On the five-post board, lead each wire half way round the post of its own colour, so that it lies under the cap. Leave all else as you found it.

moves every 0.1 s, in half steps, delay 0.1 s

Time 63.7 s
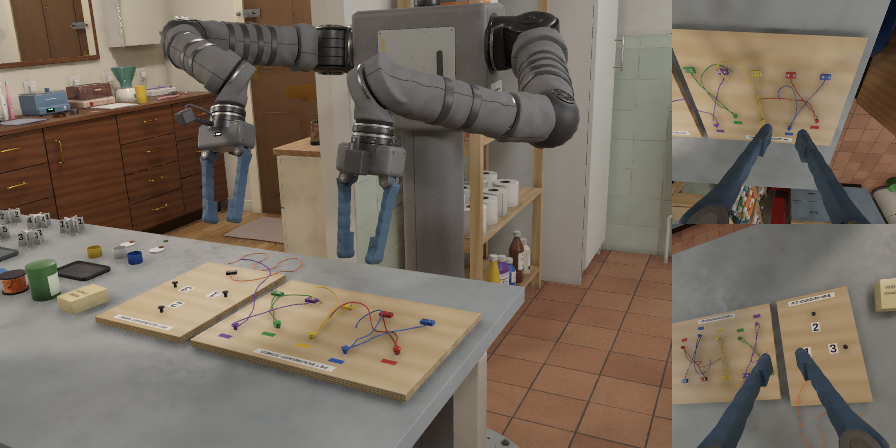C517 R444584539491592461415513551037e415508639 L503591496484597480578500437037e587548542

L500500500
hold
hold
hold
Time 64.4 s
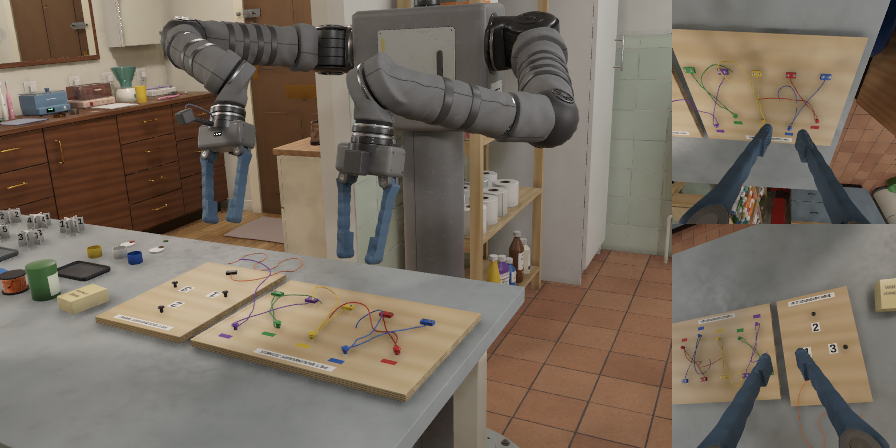C517 R444584539491592461415513550037e415508639 L503591496484597480578500437037e587548542

done
